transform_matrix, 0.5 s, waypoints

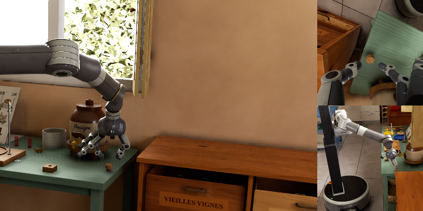R 458 -538 799, 26 3 -97, -1 100 3, 46, tips 0 -36 176, 30 122 160, 0 34 178, -30 125 157. Camera -1320 -562 1320, 98 -9 -17, -8 -99 6
matrix: -0.966 -0.008 0.258 0.458 0.000 0.999 0.032 -0.538 -0.259 0.031 -0.966 0.799; gripper: 0.046; thumb: 0.000 -0.036 0.176; index: 0.030 0.122 0.160; middle: 0.000 0.034 0.178; ring: -0.030 0.125 0.157

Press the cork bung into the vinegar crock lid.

matrix: -0.966 -0.009 0.258 0.467 0.000 0.999 0.032 -0.536 -0.258 0.031 -0.966 0.764; gripper: 0.040; thumb: 0.000 -0.033 0.175; index: 0.030 0.124 0.158; middle: 0.000 0.029 0.177; ring: -0.030 0.123 0.158
